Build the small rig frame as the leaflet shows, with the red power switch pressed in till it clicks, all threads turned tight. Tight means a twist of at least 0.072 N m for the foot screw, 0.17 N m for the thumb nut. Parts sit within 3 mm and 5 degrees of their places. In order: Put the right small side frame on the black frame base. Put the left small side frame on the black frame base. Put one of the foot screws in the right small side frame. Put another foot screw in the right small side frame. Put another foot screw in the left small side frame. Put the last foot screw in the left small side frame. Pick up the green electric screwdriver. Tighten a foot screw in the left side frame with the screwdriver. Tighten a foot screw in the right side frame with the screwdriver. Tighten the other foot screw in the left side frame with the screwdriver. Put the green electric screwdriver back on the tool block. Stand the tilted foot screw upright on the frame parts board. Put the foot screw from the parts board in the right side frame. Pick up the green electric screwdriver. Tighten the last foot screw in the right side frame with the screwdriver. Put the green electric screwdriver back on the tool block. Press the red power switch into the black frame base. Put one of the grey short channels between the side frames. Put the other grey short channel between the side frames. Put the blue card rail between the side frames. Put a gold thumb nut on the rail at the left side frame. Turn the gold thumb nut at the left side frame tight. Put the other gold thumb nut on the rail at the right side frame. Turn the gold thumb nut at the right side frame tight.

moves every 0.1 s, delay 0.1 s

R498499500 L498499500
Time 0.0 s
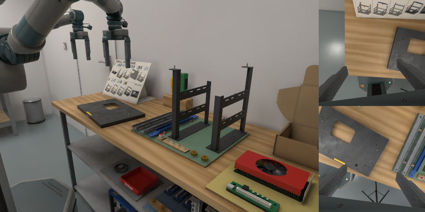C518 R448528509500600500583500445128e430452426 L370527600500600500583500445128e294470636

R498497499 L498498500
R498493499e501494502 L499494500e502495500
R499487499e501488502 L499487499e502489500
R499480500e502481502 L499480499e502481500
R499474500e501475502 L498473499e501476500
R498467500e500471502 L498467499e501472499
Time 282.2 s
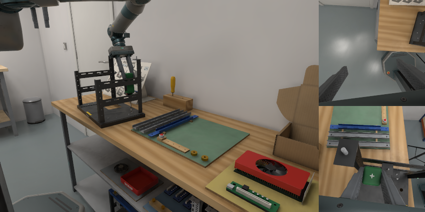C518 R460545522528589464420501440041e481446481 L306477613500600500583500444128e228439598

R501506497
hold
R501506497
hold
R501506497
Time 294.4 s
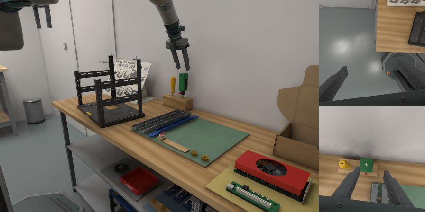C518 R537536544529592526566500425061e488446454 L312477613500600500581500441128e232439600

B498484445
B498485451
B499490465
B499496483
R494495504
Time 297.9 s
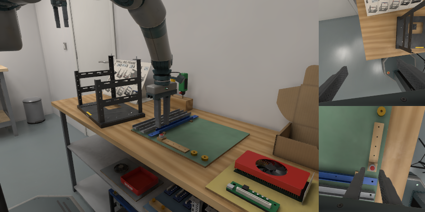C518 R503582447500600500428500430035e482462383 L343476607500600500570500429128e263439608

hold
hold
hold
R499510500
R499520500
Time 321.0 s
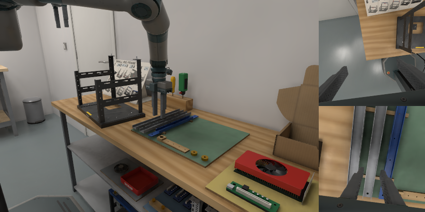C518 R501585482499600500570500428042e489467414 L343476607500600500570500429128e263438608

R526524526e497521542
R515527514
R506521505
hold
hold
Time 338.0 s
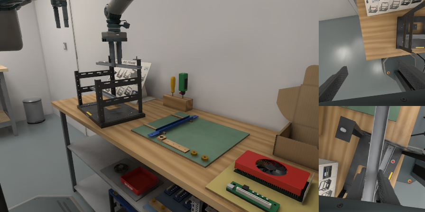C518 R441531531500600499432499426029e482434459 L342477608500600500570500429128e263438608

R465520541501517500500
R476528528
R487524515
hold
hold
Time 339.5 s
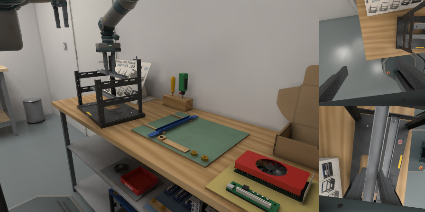C518 R430545545500600500420500440029e473444480 L342477608500600500570500429128e263438608

R500511498
hold
hold
hold
R500501499500499500512
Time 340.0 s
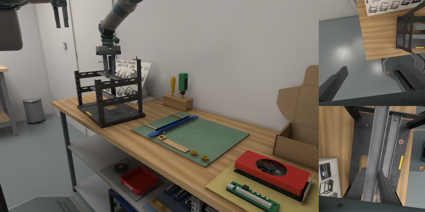C518 R429548545500600500420500440029e473445480 L342477608500600500570500429128e263438608

hold
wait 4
R500499498
hold
R501499497
hold
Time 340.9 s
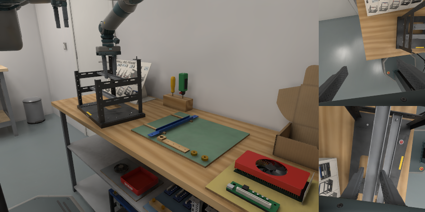C518 R429548545500600500421500439041e473446480 L342477608500600500570500429128e263438608

R500499498
hold
hold
R500488498
R502478496
R511469485500495500500
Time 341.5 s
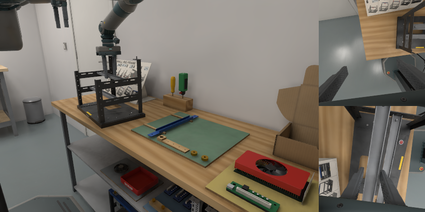C518 R430548545500600500421500439041e473446480 L342477608500600500570500429128e263438608

R521468470500489500500
R532472455500481500500e523480450
R540477445500474500500e526484439
R545482440500470500500e526488431
R547486438500468500500e523492428
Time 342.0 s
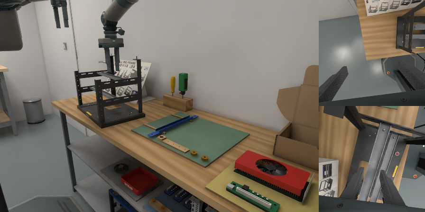C518 R440536531500600500435500424041e482437460 L342477608500600500570500429128e263438608

R548491438499467500500
R549497439499466500500
R550507441499466500500
R550517444499466500500e510514433
R550528447499467500500e506518443
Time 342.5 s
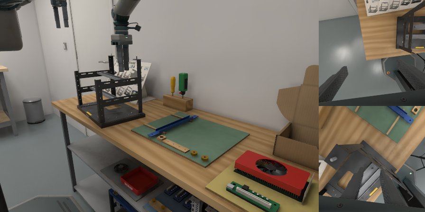C518 R457534511500600501470501405041e488437437 L342477608500600500570500429128e263438608

R550534450499467500500e503519449
R549539453500467500500
R549541454500466499500
R548543455500466499500
R548544456500466499500
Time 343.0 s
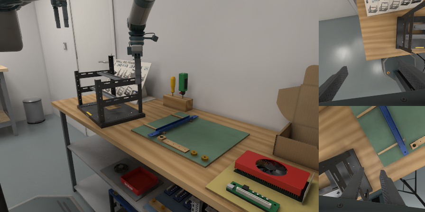C518 R478549490499600500519500402041e489447411 L343477607500600500570500429128e263439608

R548545456500466499500e497528468
R548544457500467499500e495529471
R547545457500468499500e496526478
R543546460500471499500
R534548468500480499500
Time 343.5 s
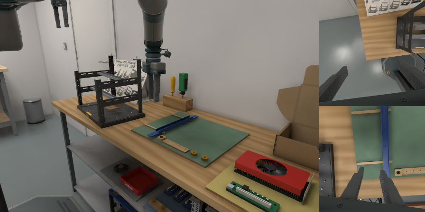C518 R497567474499600500559500419041e487457400 L343476607500600500570500429128e263438608

R523547478
R513534488500495499500
R506519494
hold
hold
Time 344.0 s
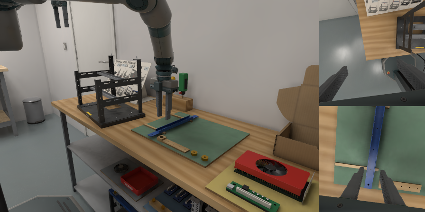C518 R505581467500600500570500428041e487462400 L343476607500600500570500429128e263438608

R499500499
hold
hold
hold
R499499501
hold
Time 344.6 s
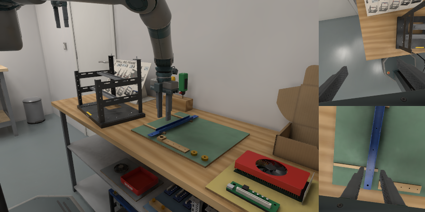C518 R505581467500600500570500429041e487463400 L343476607500600500570500429128e263438608

hold
R499499500
R499499500
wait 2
R506503507
R514508515
R524514525
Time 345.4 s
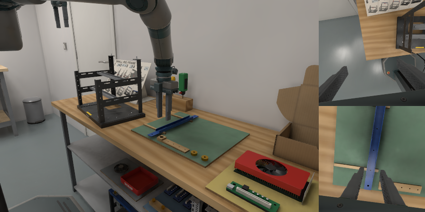C518 R505581467500600500570500429041e487463401 L343476607500600500570500429128e263438608

R531519532500501500500
R534521535
R533521535
R523524525e498522541
R513526514e497521531
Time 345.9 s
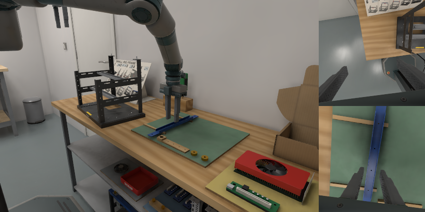C518 R517589479499600499569500428041e489470417 L343477608500600500570500429128e263438608

R505521505
hold
hold
hold
R499500499
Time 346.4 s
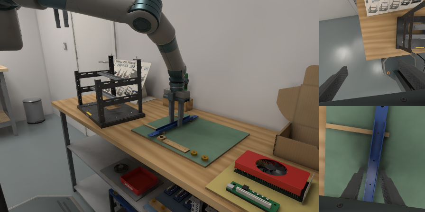C518 R520596483500600500569500428041e488475424 L342476607500600500570500429128e263438608

hold
hold
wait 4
R499499499500500500460
R499499499500500500460
R499499499500500500467
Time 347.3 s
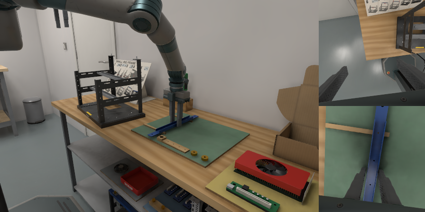C518 R520596482500600500569500428025e488475424 L343476607500600500570500429128e263438608

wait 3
R500489499
R498478499
R493462503500503500500
R486449507500507500500
R477441512500513500500
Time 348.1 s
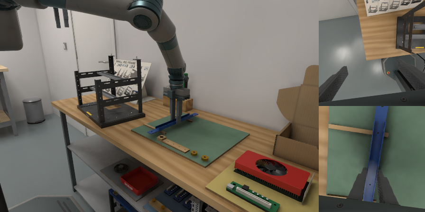C518 R520591483500600500569500428025e488472422 L343476607500600500570500429128e263438608

R470438516500518500500
R466438517500522500500e502463493
R464437519500525501500e502464498 Le502501501
R464437519500526501500e501466501
R463437519500526501500e500468502
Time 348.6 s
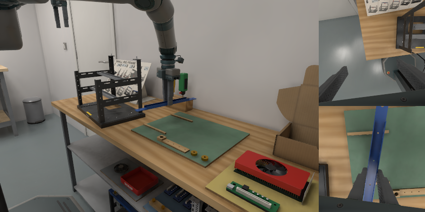C518 R508566489501600500547500412025e490455417 L343476607500600500570500429128e262438608

R463437519500525501500e499467502
R463437519500525501500
R463437519500525501500
R463437519500526500500
R463437519500526500500
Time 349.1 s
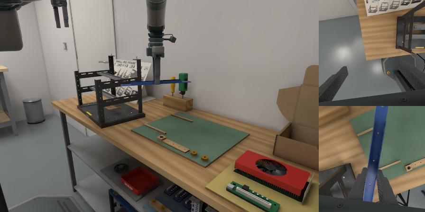C518 R495545496500600500518500402025e489445417 L343476607500600500570500429128e263439608

R462438521500525500500e496468516
R461441525500525501500e495467523
R461444529500525501500e493466531
R460450535500525501500e491466539
R459456541500525500500e490470546
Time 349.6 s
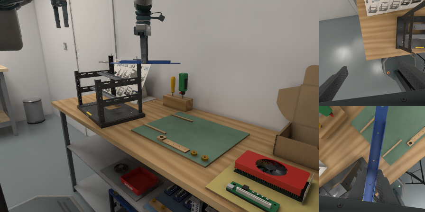C518 R479519507500600500480500402025e487430426 L342476607500600500570500429128e263439608

R459464548500525500500e488474554
R459471553500525500500e485477560
R460480557500525500500
R461486560500525500500
R463492562501526500500
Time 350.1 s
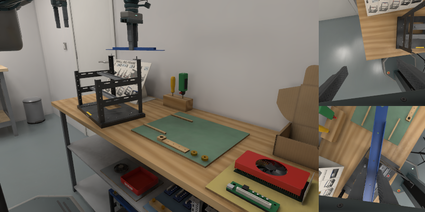C518 R465508524500600499451500413025e483421443 L342477608500600500570500429128e263439608

R464495563501525500500
R464498562501524500500e471497566
R466502559501522500500
R473514547501515500500
R481523533
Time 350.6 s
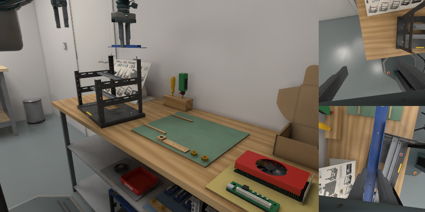C518 R451506549500600499425499434025e473419469 L342477608500600500570500429128e263439608

R490522517
hold
R499505500501501500500
hold
hold
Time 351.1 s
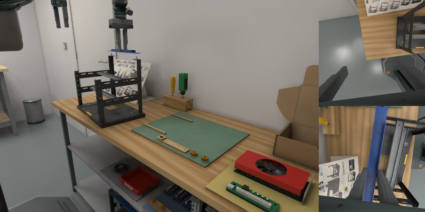C518 R447513558500600500420500440025e469423478 L343476608500600500570500429128e263438608

R499499499
hold
R500502499
R500505498
R500508498
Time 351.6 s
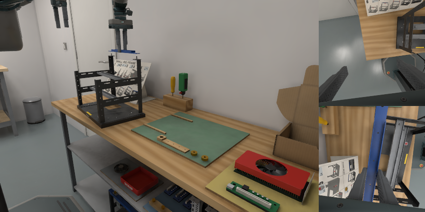C518 R446513558500600500420500440025e469423478 L342477608500600500570500429128e263439608

R500509498
R500509499
R500508499
R500506498
hold
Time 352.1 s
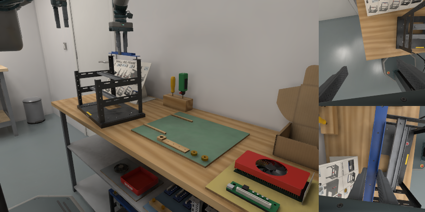C518 R447517558499600500420500440025e470426479 L342477608500600500570500429128e263439608

R500502498499500499500
hold
hold
hold
hold
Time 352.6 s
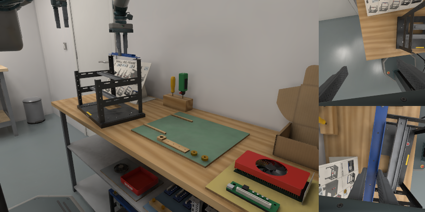C518 R447518558500600500420500440025e469426479 L342477608500600500570500429128e263439608

hold
R500498498
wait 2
R500503497
R500507497
R500508497
hold
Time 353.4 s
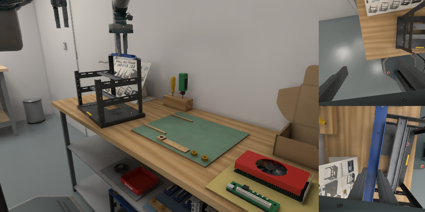C518 R447520558500600500420500440025e470426479 L342477608500600500570500429128e263439608

hold
hold
R500501498501500500516
hold
hold
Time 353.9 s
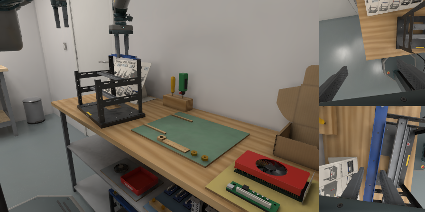C518 R447520558500600500420500440041e470427480 L342477608500600500570500429128e263439608

R500499499
hold
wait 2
R500488498500500500494
R500478495
R502474480
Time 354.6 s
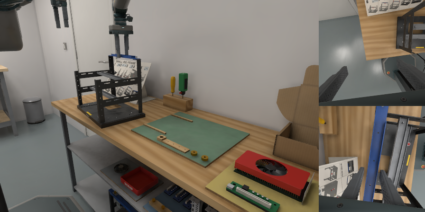C518 R447520558500600500420500440035e470427479 L342477608500600500570500429128e263439608

R505478461e512480468
R507487442500501500500
R510495430500502500500
R511502424500503501500
R514506423
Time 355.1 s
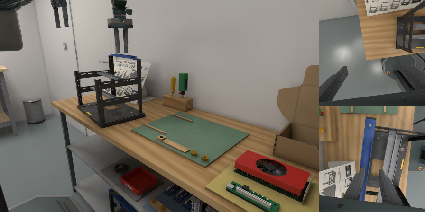C518 R449513544501600501420501441035e475420466 L342477608500600500570500429128e263438608

R518511424499503501500
R522514426e519507434
R527519428499503500500e516512434
R531522431499503500500e514516433
R536525434499503500500e511520435
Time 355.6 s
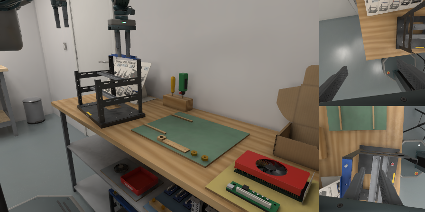C518 R457518513500600501417501444035e484422434 L342477608500600500570500429128e263439608

R539528437e509526435
R541530440499502500500e508537433
R543532442499503500500
R544532443500503500500
R545532443500503500500e495535440
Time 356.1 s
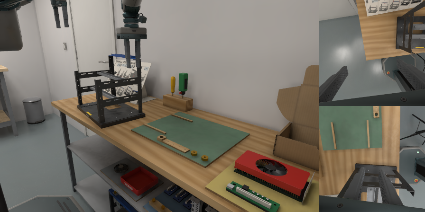C518 R471528491500600500416500446035e487432412 L342476607500600500570500429128e263438608

R545532443e492535441
R544532443499503499500
R544532444
R544532444499503499500
R544533444
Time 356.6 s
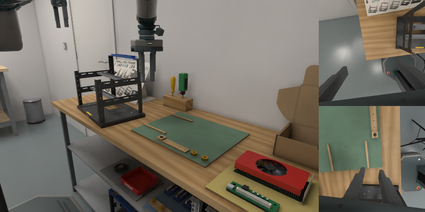C518 R491542468500600500414500450035e483447386 L343476607500600500570500429128e263439608

R545532444500503499500
R545532443
R545532444500503499500
R544531444500503499500
R544532444
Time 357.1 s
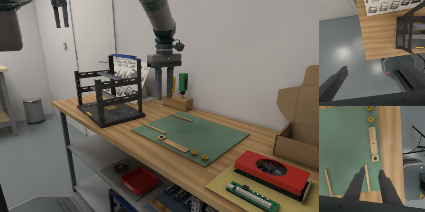C518 R507554448500600500412500452035e479453375 L343476607500600500570500429128e263439608

R544531444500503499500
R545531444
R544531444500503499500
R544532444
R543533445500503499500
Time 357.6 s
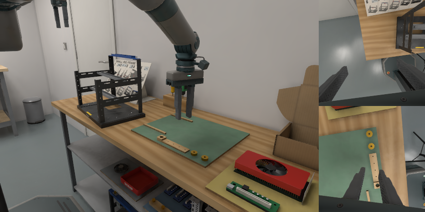C518 R524567427499600500410500455035e476457370 L343476607500600500570500429128e263439608

R541534449
R533538460
R523540472e511521525
R512531485e509516521
R505518493
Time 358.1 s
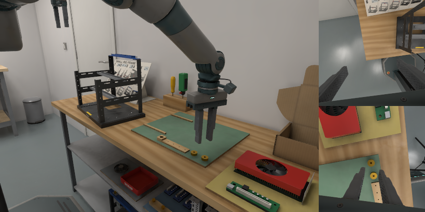C518 R539581409499600501409500458035e478464375 L343476607500600500570500429128e263439608

hold
hold
hold
hold
hold
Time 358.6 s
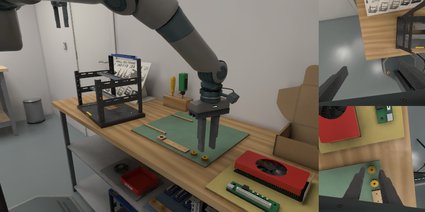C518 R540586407500600500409500458035e479466378 L343476607500600500570500429128e263439608

hold
hold
R498498502
hold
hold
hold
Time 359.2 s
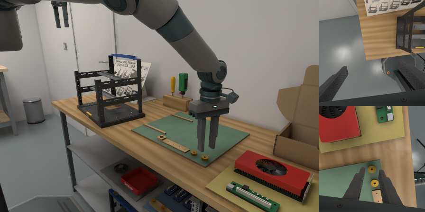C518 R540586408500600500409500458035e479466378 L343476607500600500570500429128e263439608

R499501501
R498510501
R498521502
R497528502
R498528501
